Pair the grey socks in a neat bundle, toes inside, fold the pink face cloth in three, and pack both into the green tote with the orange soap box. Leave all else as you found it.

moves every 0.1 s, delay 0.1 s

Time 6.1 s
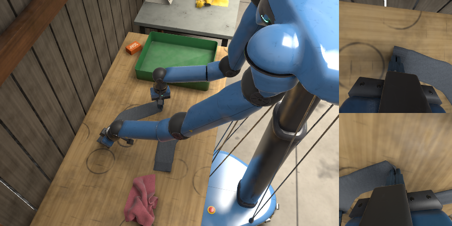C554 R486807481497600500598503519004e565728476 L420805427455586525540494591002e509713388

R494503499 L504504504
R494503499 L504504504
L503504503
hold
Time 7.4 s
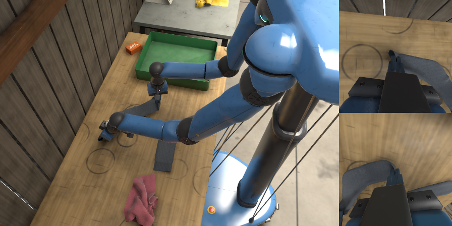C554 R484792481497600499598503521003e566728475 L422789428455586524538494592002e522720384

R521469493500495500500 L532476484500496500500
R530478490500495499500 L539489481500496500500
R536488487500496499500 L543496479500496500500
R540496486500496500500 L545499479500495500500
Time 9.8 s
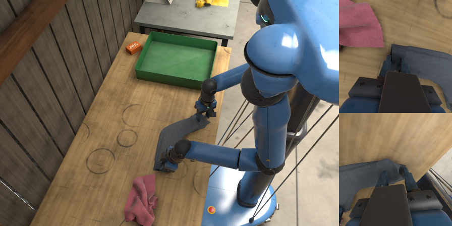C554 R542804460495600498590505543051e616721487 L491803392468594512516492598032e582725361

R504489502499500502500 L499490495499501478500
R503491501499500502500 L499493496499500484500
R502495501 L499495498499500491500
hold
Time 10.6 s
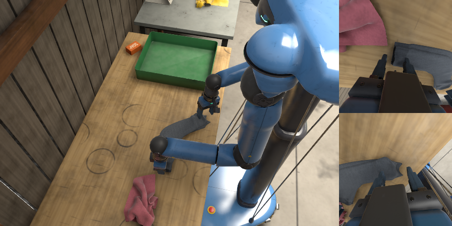C554 R544799461492600496590509543062e621719488 L490799390502599511513489599047e566729367

R500510499 L500510500
R499514498 L500514500
R499516498 L500515500
R500512499 L501512500
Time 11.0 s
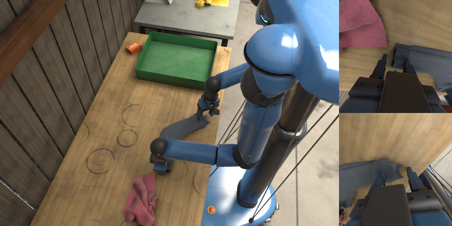C554 R543804461492600496590509543062e619720488 L490804390502599510513489599047e565729367

R500507499500500500484 L501508500500500500488
R498503499 L500503501
R497503498500500500469 L500503502500500500477
R495503497 L501503503
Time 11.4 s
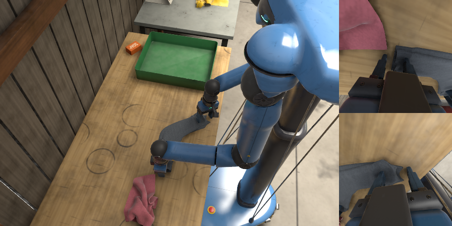C554 R543806460493600497590508543062e618720487 L490806390501599510513490599048e565729367

R494503497499500501460 L501503505501500499464
R493503497499500501468 L501503506
R493503497500501501490 L501502505500500500490
R495503498500501500491 L501503505500500500494
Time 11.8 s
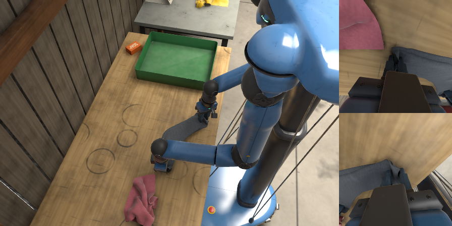C554 R541806459492600496590509543018e616721487 L491806392502599511513489598012e565729367

R494504497500500499492 L501503506500500500494
R492504497500500499493 L502503506
R493504498 L501504506
hold
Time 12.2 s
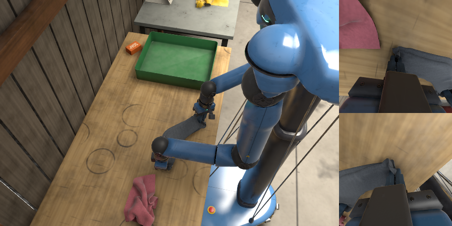C554 R538806457492600496590509543007e613723486 L491806394501599511514489598006e565729367

R498504500
R499504500
hold
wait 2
R495498499500498500500 L501503501501500499500
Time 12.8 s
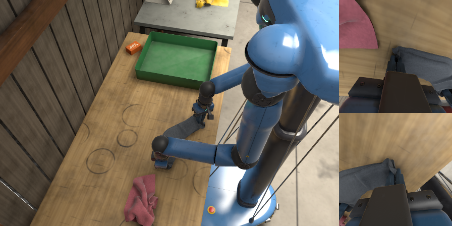C554 R537806457492600496590509543007e612723486 L491806395501599511514489598006e564729367

R490492496501496499500 L501503501502500499500
R484484493501495499500 L500502500503500499500
R480477492501494499500 L500501500505501499500
R479474492501493498500 L501500500506501499490
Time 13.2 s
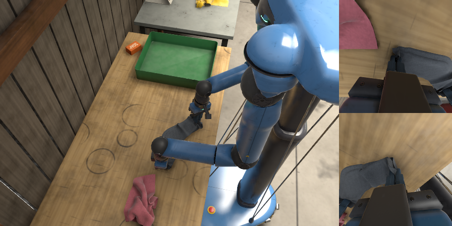C554 R532801455493600497587508548007e609724485 L491806395502599515514485598006e565729367

R479474491501493498500 L501499500505500499500
R478478489501493498500 L500499500505500499500
R477483487501493498500 L500499500505501499500
R476495483501493499500 L500498500505501499500
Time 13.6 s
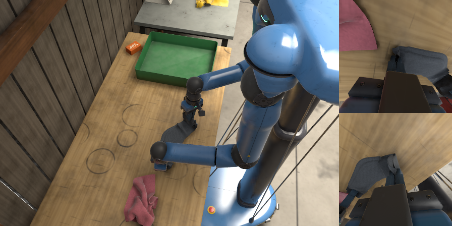C554 R522791450496600498582505558007e600727482 L491806395504597523514477596005e565729368

R477508481501493499500 L500498500505500499500
R479516481501493498500 L500498500506500499500
R482520481501493499500 L500498500506501500500
R484521482501493499500 L500498500505501500500
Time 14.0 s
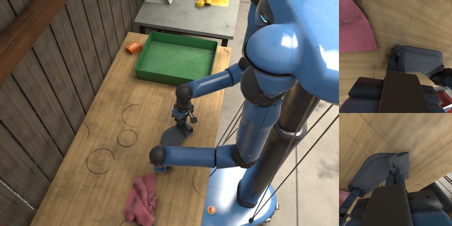C554 R512795442498600499575502566007e587729477 L491805395505595531515469594005e565729368

R485520484500494499500 L500498500505500499500
R488514488500495499500 L500499500504500499500
R493509492500497500507
R497504496 L500499500
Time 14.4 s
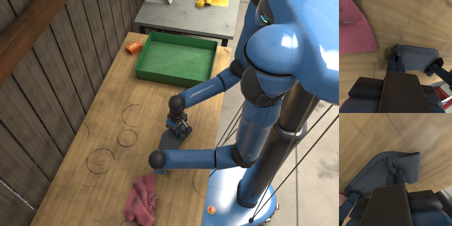C554 R507802436500600500569500572007e577729472 L491804395506593537515463592005e565729369

R499501498500500500521
R498500498
R497500497
R496500496
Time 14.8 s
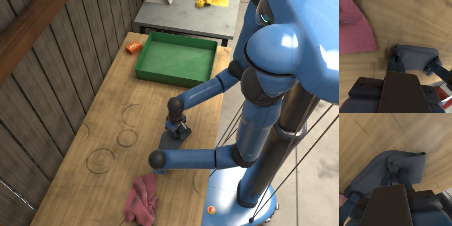C554 R506803434500600500569500573028e575729471 L491804395506593537515463592005e565729369

R495499494500500500513
R491496491
R490491490
R495479495
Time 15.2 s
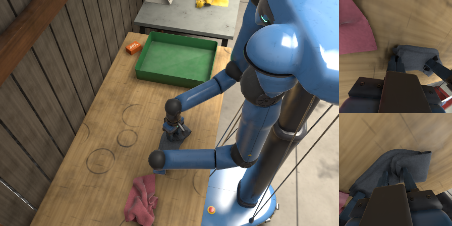C554 R502802431500600500569500572041e572729469 L491804395506593537515463592005e565729369

R503468503
R515473517500501500500
R525482527500503500500
R530487532500507500500
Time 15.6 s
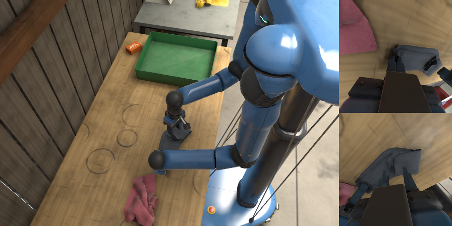C554 R507790437500600500570500571041e579729473 L491804395506593537515463592005e565729369

R531489532500509500500
R532492530500510500500
R534497527500510499500
R537503523501510499500
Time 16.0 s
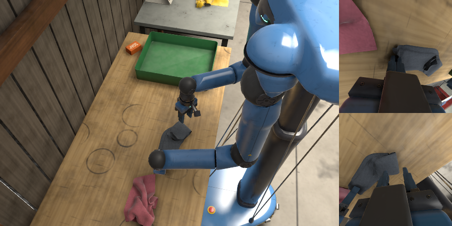C554 R521787450500600499580500560041e596728480 L491804395506593537515463592005e565729369

R539507520501510500500
R540509519500509500500
R538509518500509500500
R531508514500508500500
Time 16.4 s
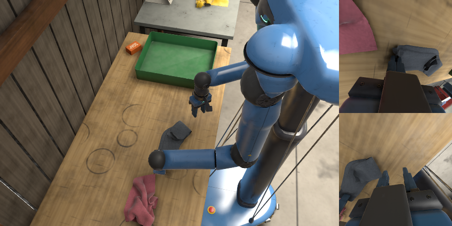C554 R537790458500600500587500549041e609724485 L491804395506593537515463592005e565729369

R522506510500505500500
R511503505500503500500
hold
hold
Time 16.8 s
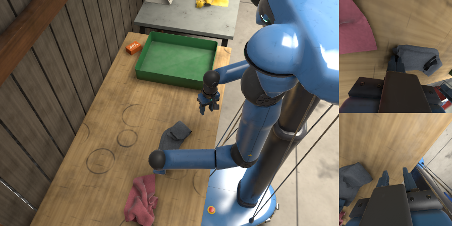C554 R545792462500600500590500543041e619720487 L491804395506593537515463592005e565729369

hold
hold
R496495504500496500500 L502493507499502501500
R491490508500493500500 L503486514498505501500
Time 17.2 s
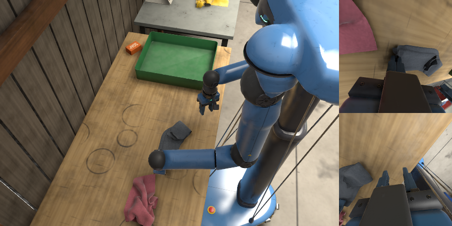C554 R544792462500600500590500544041e619720487 L491804395506593536515463592005e565729369

R486485512500489500500 L504479522496507502500
R481482515501486500500 L505473528495509502500
R479480517501485500500 L506470530495510502500
R479481518500485500500 L505470531495510503500
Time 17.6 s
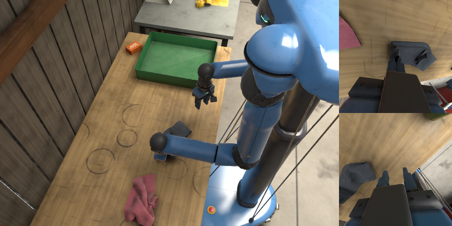C554 R537784467500600500581500559041e617722481 L493794406507596529527471592005e566729367

R478483518500485500500 L505470531495510503500
R477484519501485500500 L507472532495510502500
R477487520501485500500 L511482534495510502500
R476490520500485500500 L516493536495510502500
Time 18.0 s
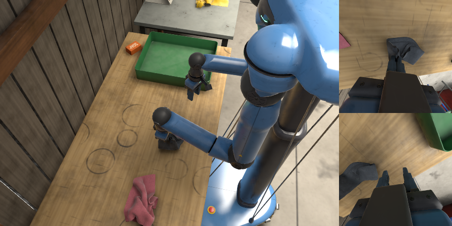C554 R527777476499600500565500576041e608725474 L496781420506598519542480588005e561729367

R475493520500485499500 L519507533495510503500
R475495521501485500500 L521520529495510503500
R475496521501485500500 L522526526495510503500
R475497521500485500500 L522527524494510503500
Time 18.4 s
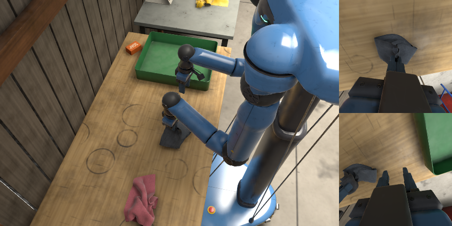C554 R515774486500600500543500590041e592729472 L506788436503600509558491581005e556729371

R475497520500485500500 L521527523495509502500
R477497519501486500500 L520525521496508502500
R483498514501490500500 L514519516497507502500
R490499509500494500500 L509512510498505501514
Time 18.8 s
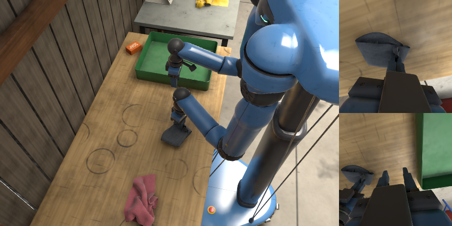C554 R505773493500600500525500597041e583729474 L513798444501600501567499575005e554729375

R496499504 L505505505499502500509
L503501502500500500523
L503500501
L503499502
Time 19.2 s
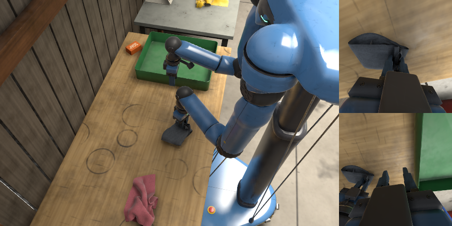C554 R504773495500600500521500598041e579729475 L515800446500600500569500573019e553729377

L504499504
L505499506500500500512
L509498509
L511493512
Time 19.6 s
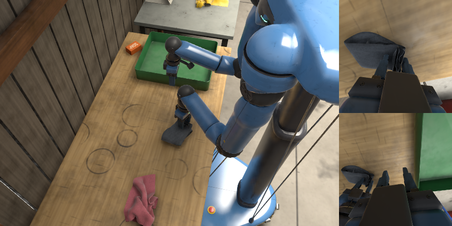C554 R504773495500600500522500598041e579729475 L517800449500600500568500573040e553729378

L506479508
L498467500
L486471487
L474481476
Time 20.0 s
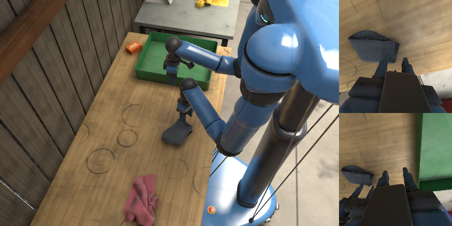C554 R504773495500600500522500598041e579729475 L517788449500600500568500573040e553729378

L469486471
L470487472
L476489478
L483492484
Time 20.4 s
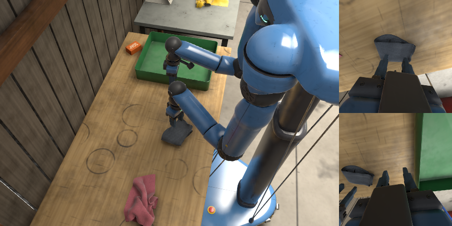C554 R504773495500600500522500598041e579729475 L505783438500600501568499573040e554729374

L491496491
L497499497
hold
hold
B500503500
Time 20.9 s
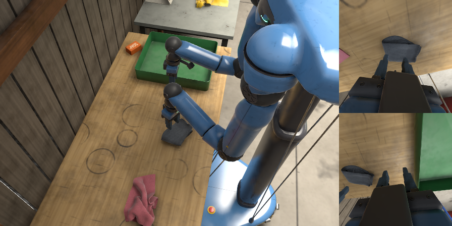C554 R504773495500600500522500598041e579729475 L502782435500600500568500573040e554729374

B499511500
B497522500
B496533499
B496542499
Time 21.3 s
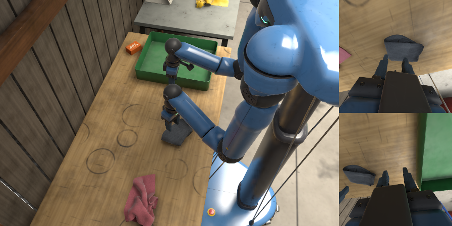C554 R503773490500600499522501598041e579729466 L502782430500600499569501573040e553729365

R499498495 B495547500
B494548500
B495545499
B496540499
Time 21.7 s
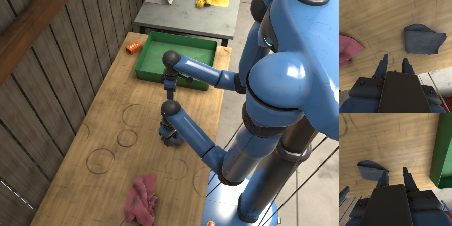C554 R501773470500600500522500598041e577729450 L500782410500600500569500573040e551729349

B497532499
B497522500
B499511500
hold
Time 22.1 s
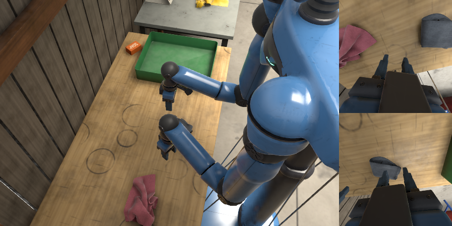C554 R499773455500600500522500598041e575729435 L498782396500600500569500573040e549729335

hold
hold
hold
hold
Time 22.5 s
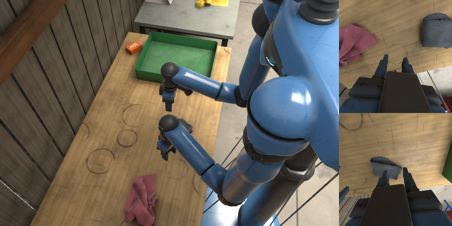C554 R499773456500600500522500598041e575729435 L498782396500600500569500573040e549729334

hold
hold
hold
hold
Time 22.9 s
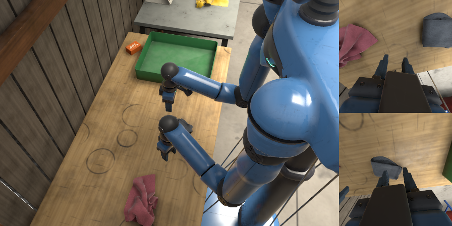C554 R499773455500600500522500598041e575729435 L498782395500600500569500573040e549729334

R497502490500499500496 L495498492500501500497
R493503477499497500500 L489495481500503500500
R489505463499496500500 L482493469500505500500
R486506453499495500500 L477491461500506500500
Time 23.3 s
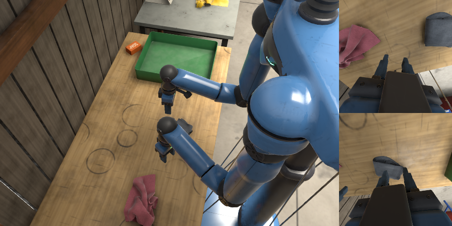C554 R498774451500600499520501598041e575729435 L496781392500600500570500571037e550729333

R484507450498494500500 L475491458500506500500
R484508450497495501500 L475492458499506500500
R485508451497495501500 L475494459499506501500
R485507451498494500500 L474495459499506501500
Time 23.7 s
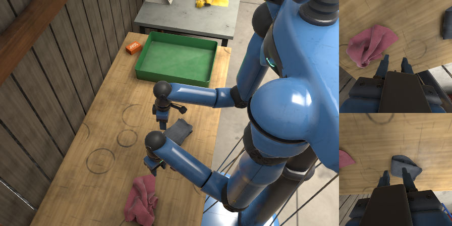C554 R492777429500600498512502599037e571729434 L485777374501600501577499564037e551729330

R485507450498494500500 L474497457499506500500
R484508450497495501500 L474498457499506500500
R484510450497495501500 L474499457499506500500
R485513451498494500500 L474500457500506501500
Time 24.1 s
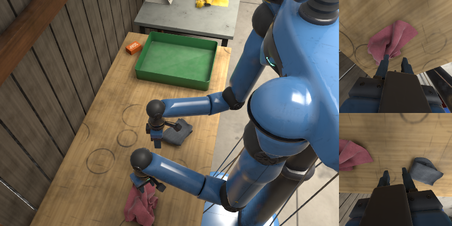C554 R485781407500600495504505600037e562728430 L474775355500600500582499557037e549729330

R486520455498494500500 L474500458500506501500
R487527461497495501500 L476499459499506500500
R491527472498496501500 L480499467499505500500
R495522483499497500500 L485500477499504500500
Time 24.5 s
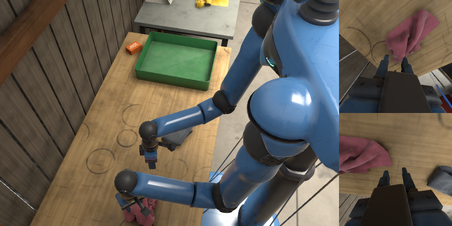C554 R479789387501600493495508600037e552725423 L463775336500600501587499549037e542729330

R498512492499498500500 L492500488
L498499496
hold
hold
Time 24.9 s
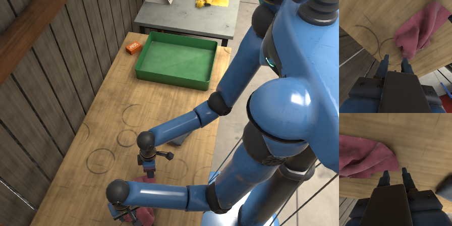C554 R478796382501600492492508599037e548724421 L459776330501600500589499546037e538728329

hold
hold
R499507502
R500515504500501500500
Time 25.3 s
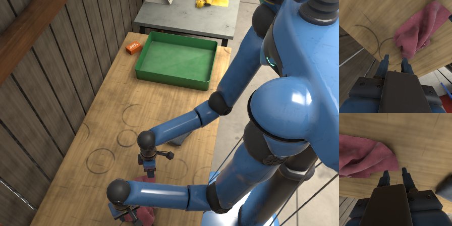C554 R478795382501600491492509599037e549724421 L459775330500600500589500546037e538728329

R500520503
R500522502
R500517501
R500510500500501501491
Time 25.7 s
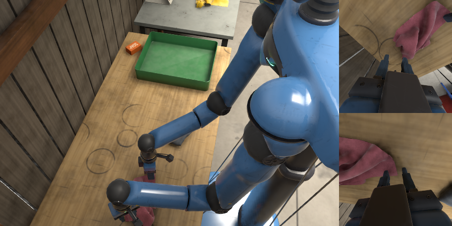C554 R478804384501600492493509599037e547723421 L459775330500600500589500546037e538728329

R500505499
R501502498500500500482
hold
R501501497500500500478
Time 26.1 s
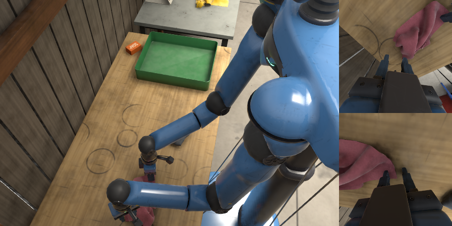C554 R478807383500600491494509599025e546723420 L459775330500600500589500546037e538728329

R501502497
R501503496500500500494
R501502496500500500495
R502504495500500499500
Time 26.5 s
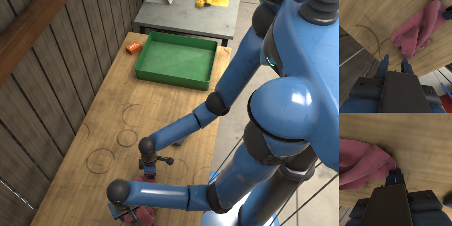C554 R477806382500600491494509599007e546723420 L459775330500600500589500546037e538728329

R502504495
R502504495
hold
hold
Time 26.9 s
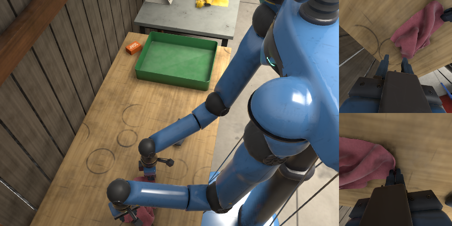C554 R478806380500600491494509599007e545722419 L459775330500600500589500546037e538728329

hold
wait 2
R505499504 L499501509500507500500
R509493509 L498502520500515499500
R514486516 L498503532500522499500
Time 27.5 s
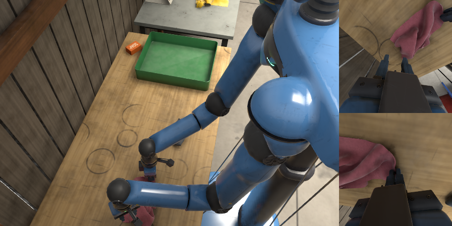C554 R478806380500600491494509599006e546723419 L459776331500600500591500542037e538728329

R517480522 L498504541499528498500
R519479524 L498504545499531498500
R519480524 L499505545500532498500
R519481525 L498506544500531498500
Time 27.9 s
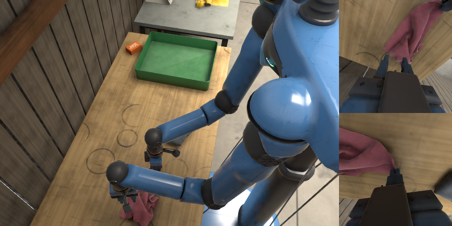C554 R485798389500600491494509599004e557727426 L458777348503600498600497503037e534727333

R520482525 L498507543500531498500
R521484525 L498510542500531498500
R522486525 L498514541500531498500
R522487526 L498519539501531498500
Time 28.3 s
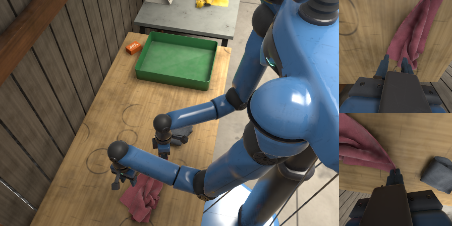C554 R495789401500600491494509599004e572729433 L457782370505600495587493451037e526724342

R521488526 L498522536501530498500
R517491521 L499520528500524499500
R513494514 L499515519500517500500
R507496507 L500508509501509500500
